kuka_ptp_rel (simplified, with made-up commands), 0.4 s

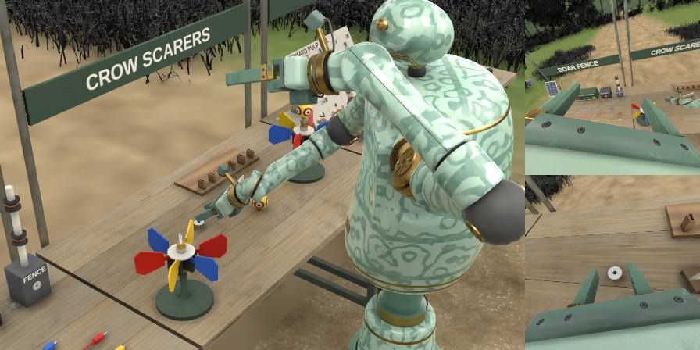R joints 19 38 -46 77 -4 -50 -83, 525 -375 54, 75 -27 -60, -34 -94 0, 50. L joints 35 110 20 130 -81 55 -14, 348 257 736, 84 -45 -32, -55 -73 -42, 110. Torso joints 470. Base. Camera 299 1385 1221, 3 -86 -51, -100 -3 0

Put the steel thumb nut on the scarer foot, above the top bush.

R: PTP_REL {A1 1.16, A2 -1.76, A3 -0.64, A4 -4.52, A5 -2.33, A6 2.88, A7 0.46}
L: PTP_REL {A1 -0.12, A2 0.03, A3 0.01, A4 -0.05, A5 0.01, A6 -0.07, A7 -0.03}
